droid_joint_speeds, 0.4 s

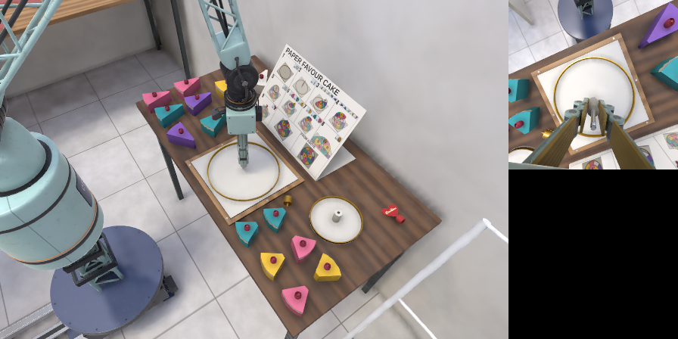R joints 18 44 124 -1 12 -165, 629 -191 102, 0 -1 -100, 52 86 0, 23. Torso joints 201. Base. Camera 265 -797 971, 33 49 -80, 83 -56 0

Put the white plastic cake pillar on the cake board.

[-0.01, 0.00, 0.01, 0.00, 0.00, 0.01, 1.00, 0.000, 0.000, 0.000, 0.000]
